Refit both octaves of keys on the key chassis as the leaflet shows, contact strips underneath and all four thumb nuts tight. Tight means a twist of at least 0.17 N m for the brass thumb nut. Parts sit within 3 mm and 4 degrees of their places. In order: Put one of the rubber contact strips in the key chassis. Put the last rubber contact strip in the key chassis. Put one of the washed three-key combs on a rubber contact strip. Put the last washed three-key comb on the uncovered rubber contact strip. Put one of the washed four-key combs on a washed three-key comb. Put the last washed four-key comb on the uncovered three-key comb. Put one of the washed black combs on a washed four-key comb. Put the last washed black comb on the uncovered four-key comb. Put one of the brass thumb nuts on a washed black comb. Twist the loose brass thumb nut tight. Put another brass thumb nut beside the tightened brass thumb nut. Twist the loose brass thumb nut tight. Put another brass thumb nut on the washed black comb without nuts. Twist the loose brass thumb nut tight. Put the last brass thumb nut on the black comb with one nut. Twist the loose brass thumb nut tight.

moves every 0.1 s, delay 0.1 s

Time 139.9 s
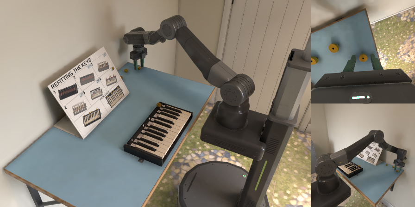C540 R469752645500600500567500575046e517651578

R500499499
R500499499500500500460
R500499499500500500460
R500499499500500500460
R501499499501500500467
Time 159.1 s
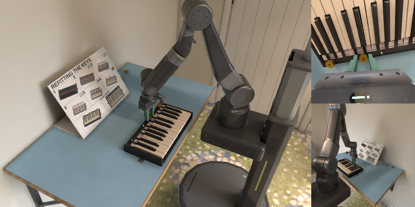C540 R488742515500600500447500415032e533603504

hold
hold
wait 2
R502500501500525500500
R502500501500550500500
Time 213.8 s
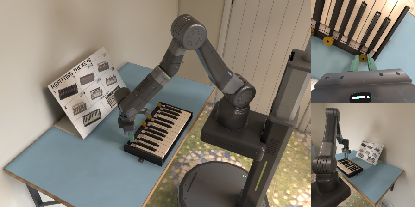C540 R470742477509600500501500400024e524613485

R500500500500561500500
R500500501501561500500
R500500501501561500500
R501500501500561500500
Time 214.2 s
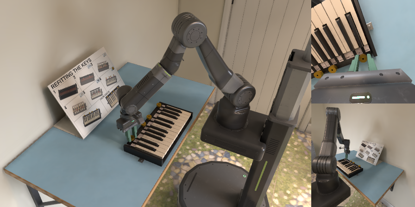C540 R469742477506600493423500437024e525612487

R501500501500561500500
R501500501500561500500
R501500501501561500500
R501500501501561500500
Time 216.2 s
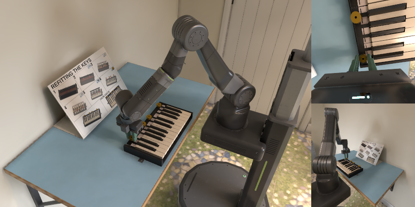C540 R469742478506600507579499439024e525613482

R500499500500513500500
R500499500500502500500
hold
hold
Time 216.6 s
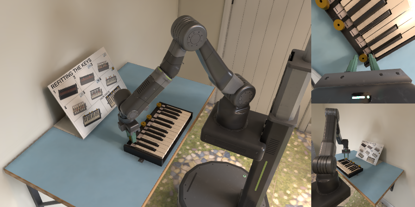C540 R469742477508600504556499417032e525613483

R501500501500496500500
R501500501498477500500
R501499500496456499500
R501499500496446499500
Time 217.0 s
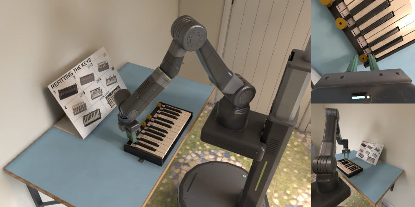C540 R469742477507600504566498425032e525613483

R501499500496444499500
R501499500496444498500
R501499501496444498500
R501499501496444499500
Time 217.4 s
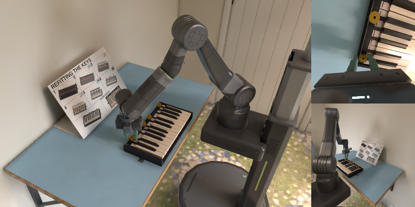C540 R469742477506600504600494497032e525613483

R501499500496444499500
R501499500497444499500
R501500500497444499500
R501499501497444499500
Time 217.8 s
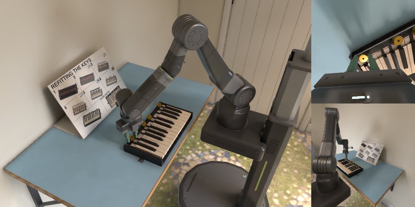C540 R469742477505600503570494572032e526612483

R501499501497444499500
R501499501497444499500
R501500500497444499500
R501499500498444500500
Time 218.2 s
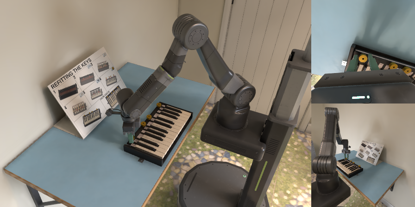C540 R469742477504600502494498600032e526612484

R501499500498444500500
R501499500498444500500
R501500501498444499500
R501499501498444500500
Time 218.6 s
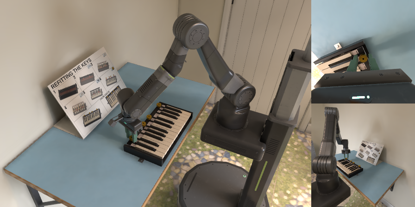C540 R469742477502600502423501563032e526612484

R501499500498444500500
R501499500498443500500
R501500500499443500500
R501500501499444501500
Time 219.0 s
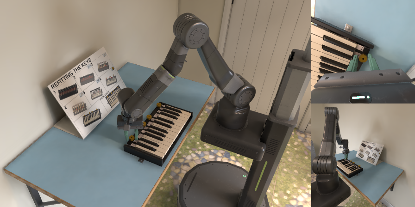C540 R469742477502600501401502485032e526612484

R501499501499444501500
R501499501499444500500
R501499500499448500469
R501499500499467501500
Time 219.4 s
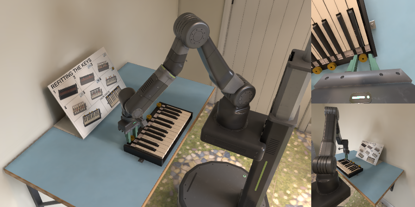C540 R469742477501600500444501417032e527611484

hold
R501499501500498500500
hold
hold
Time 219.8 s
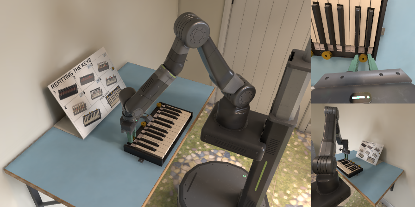C540 R469742477500600500471500404025e527611484

hold
hold
R500500500500525500500
R500500500500550500500
R500500500500560500500
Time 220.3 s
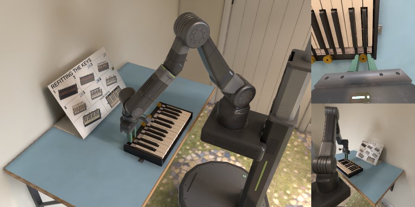C540 R469742477500600500449500414024e527611484

R501500500500561500500
R501500501501562500500
R501500501501562500500
R501500501500561500500
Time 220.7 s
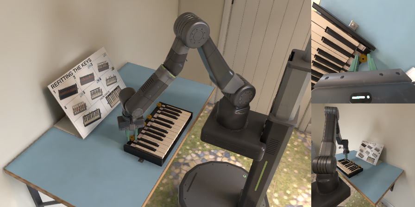C540 R469742477500600500401500487024e527611484

R501500501500561500500
R501500501500561500500
R501500501500561500500
R501500500500561500500
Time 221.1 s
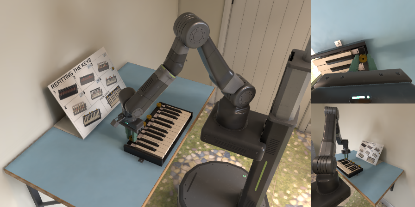C540 R469742477500600500428500569024e527611484

R501500500500561500500
R501500500500561500500
R501500500500561500500
R501500500500561500500
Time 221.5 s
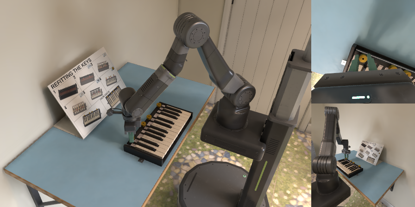C540 R469742477500600500509500600024e527611484

R501500500500561500500
R501500500500561500500
R501500500500561500500
R501500500500561500500
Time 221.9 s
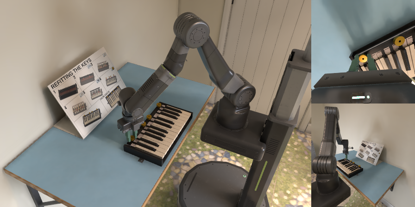C540 R469742477500600500584500554024e527611484

R501500500500561500500
R501500500500561500500
R501500500500561500500
R501500500500561500500
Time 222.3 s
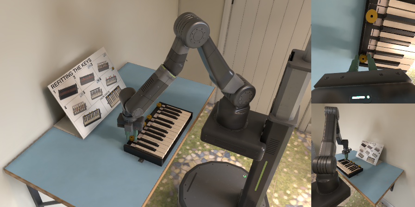C540 R469742477500600500595500468024e527611484

R501500500500556500514
R501500500500536500507
hold
hold
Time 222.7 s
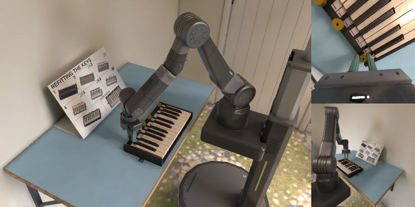C540 R469742477500600500556500417024e527611484

hold
R501499500500500500500
R501499500500496500500
R500499500500477500500
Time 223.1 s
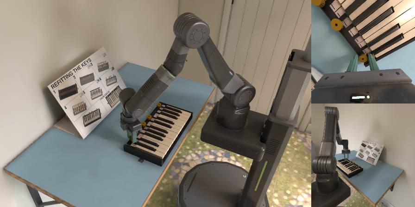C540 R469742477500600500556500417031e527611484

R501499501500456500500
R501499501500446500500
R501499501500444500500
R501499500500444500500
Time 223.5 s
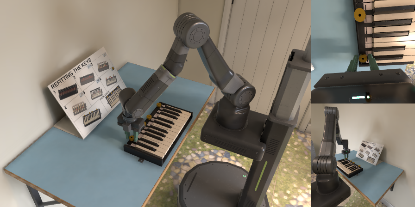C540 R469742477500600500594500466031e527611484

R501500500500444500500
R501500500500444500500
R501499501500444499500
R501499501500444499500
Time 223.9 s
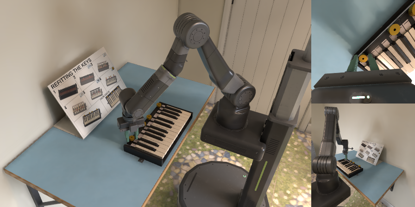C540 R469742477500600500588500547031e527611484

R501499501499443500500
R501499500499443500500
R501499500500444500500
R501500500500444500500
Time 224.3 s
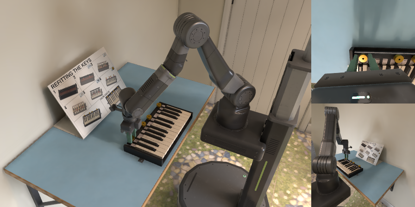C540 R469742477500600500525500597031e527611484

R501500501500444500500
R501499501500444500500
R501499501500444500500
R501499500500444500500
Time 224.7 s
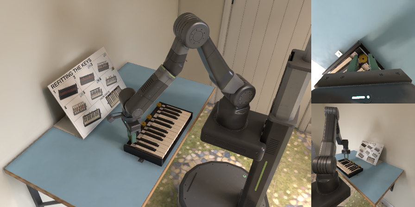C540 R469742477500600500446500584031e527611484

R501499500500444500500
R501499500500444500500
R501499501500444500500
R501499501499444500500
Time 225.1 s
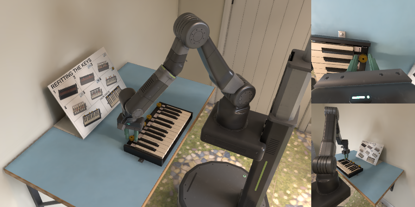C540 R469742477500600500401500517031e527611484

R501499500499444500500
R500499500500444500500
R501500500500443500500
R501500501500443500500
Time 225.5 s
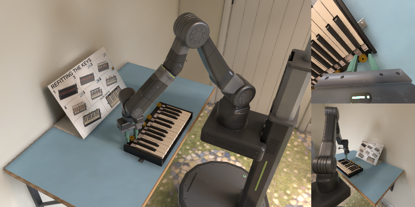C540 R469742477500600500421500439031e527611484

R501499501500448500469
R501499501500467500500
hold
hold
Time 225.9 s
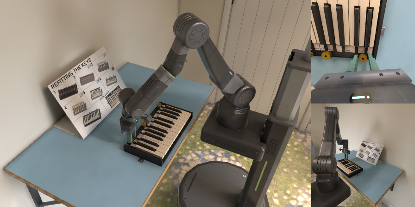C540 R469742477500600500470501404031e527611484

hold
hold
hold
hold
hold
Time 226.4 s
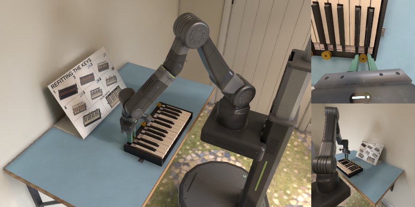C540 R469742477500600500470501405024e527611484

hold
R501499500500524501500
R501499500500549501500
R501499500500560500500
R501499500500561500500
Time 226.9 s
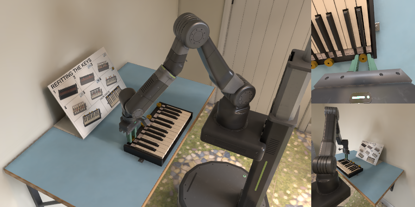C540 R469742477500600500440500420024e527611484

R501499500500561500500
R501499500500561501500
R501499500500561501500
R501499500500561500500
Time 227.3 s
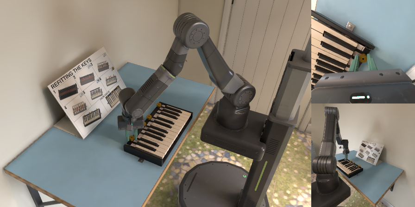C540 R469742477500600500400500498024e527611484

R501499500500561500500
R501499500500561500500
R501499500500561500500
R501499500500561501500
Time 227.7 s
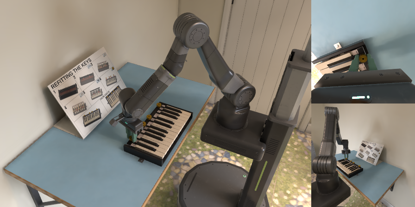C540 R469742477500600500436500577024e527611484

R501499500500561501500
R501500500500561500500
R501500500500561500500
R501500500500561500500
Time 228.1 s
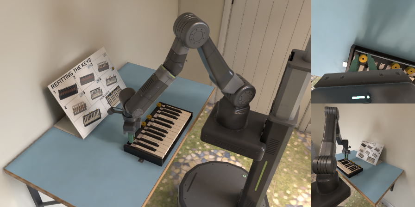C540 R469742477500600500520500598024e527611484

R501500500500561500500
R501500500500561500500
R501500500500561500500
R501500500500561500500
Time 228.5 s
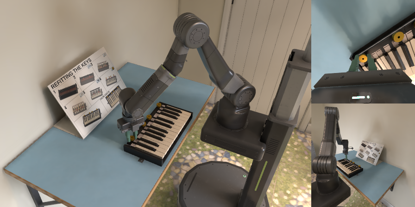C540 R469742477500600500589500545024e527611484

R501500500500561500500
R501500500500561500500
R501500500500561500500
R501500500500557500515
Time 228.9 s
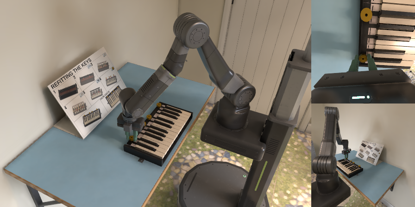C540 R469742477500600500591500458024e527611484

R501500500500536500507
R501500500500513500500
R501500500500502500500
R501499501500496500500
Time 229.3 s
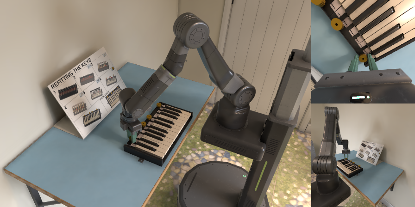C540 R469743477500600500556500417031e527611484

R501499501500475500500
R501499501500453500500
R501499500500443500500
R501499500500441500500
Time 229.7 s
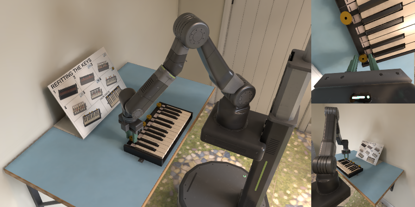C540 R469743477500600500581500441031e527611484

R501499501500440500500
R501500501500440500500
R501500501500440500500
R501499500500440500500
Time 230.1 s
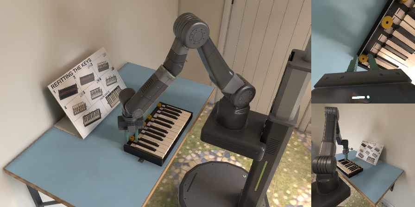C540 R469743477500600500597500525031e527611484

R501499500500440500500
R501499500500440500500
R501499501500440499500
R501499501500441499500
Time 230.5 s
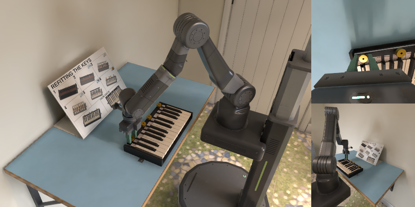C540 R469743477500600500542500591031e527611484

R501500501500441500500
R501500500500440500500
R501499500500440500500
R501499500500440500500
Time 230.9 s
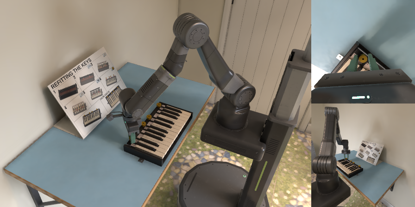C540 R469743477500600500457500590031e526612484

R501499501499440500500
R501499501500440500500
R501499501500441500500
R501499500500441500500
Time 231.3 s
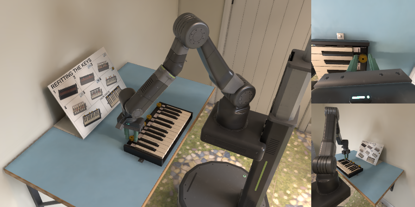C540 R469743477500600500403500524031e527611484

R501499500500440500500
R501499500500444500469
R501499500500465500500
R501500501499487500500
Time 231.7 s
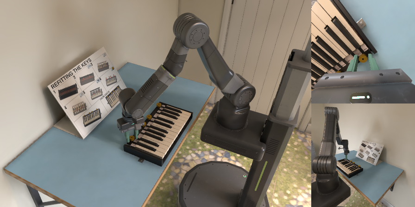C540 R469742477500600500418500442031e527611484

R501500501
hold
hold
R501500500500523500500
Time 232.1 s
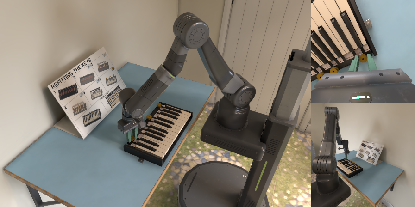C540 R469742477500600500426500433024e527611484

R501500500500546501500
R501500501501555500500
R501500501500555500500
R501500501500556500500
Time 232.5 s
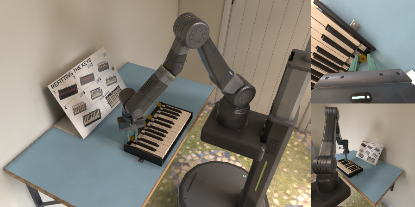C540 R469742477500600500402500480024e527611484

R501500501500556500500
R501500501500556500500
R501500501500556500500
R501500501500556500500
